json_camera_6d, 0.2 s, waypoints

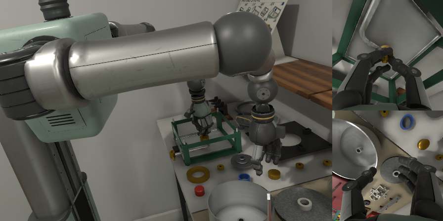R 288 157 784, 15 91 38, 63 -38 67, 49, tips 0 -35 145, 23 32 146, 0 33 146, -23 33 147. L 165 93 1200, 17 91 39, -65 -19 73, 11, tips 0 9 144, 23 2 143, 0 -20 147, -23 2 143. Base. Camera 1448, -17 -91 -38
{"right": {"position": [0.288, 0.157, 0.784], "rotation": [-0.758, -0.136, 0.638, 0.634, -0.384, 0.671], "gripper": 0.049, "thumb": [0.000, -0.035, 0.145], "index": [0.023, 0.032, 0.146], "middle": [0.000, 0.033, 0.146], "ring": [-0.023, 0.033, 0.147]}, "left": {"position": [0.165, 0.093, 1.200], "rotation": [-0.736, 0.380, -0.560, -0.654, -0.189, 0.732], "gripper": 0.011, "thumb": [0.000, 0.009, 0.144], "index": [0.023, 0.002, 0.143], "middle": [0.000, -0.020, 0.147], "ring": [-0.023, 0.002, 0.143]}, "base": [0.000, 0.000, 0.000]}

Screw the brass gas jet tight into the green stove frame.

{"right": {"position": [0.288, 0.157, 0.783], "rotation": [-0.753, -0.139, 0.643, 0.640, -0.383, 0.666], "gripper": 0.049, "thumb": [0.000, -0.035, 0.145], "index": [0.023, 0.032, 0.147], "middle": [0.000, 0.033, 0.147], "ring": [-0.023, 0.033, 0.147]}, "left": {"position": [0.167, 0.092, 1.198], "rotation": [-0.953, 0.254, -0.167, -0.249, -0.338, 0.907], "gripper": 0.000, "thumb": [0.000, -0.006, 0.137], "index": [0.023, 0.000, 0.143], "middle": [0.000, -0.004, 0.142], "ring": [-0.023, 0.002, 0.143]}, "base": [0.000, -0.001, 0.000]}
